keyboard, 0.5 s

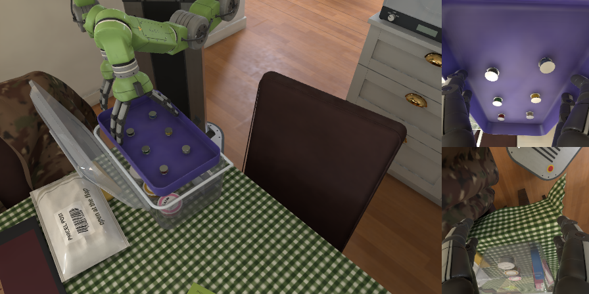R -306 768 884, 12 97 -23, 89 0 45, 126, tips 18 -74 147, 18 74 147, -18 74 147, -18 -74 147. L -202 671 675, 16 96 -23, 78 2 63, 126, tips 18 88 135, 18 -81 143, -18 -81 143, -18 87 141. Camera 846, 0 75 67, 100 0 0

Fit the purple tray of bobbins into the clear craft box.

L> a1 f10 w3 thumb 1 0 0
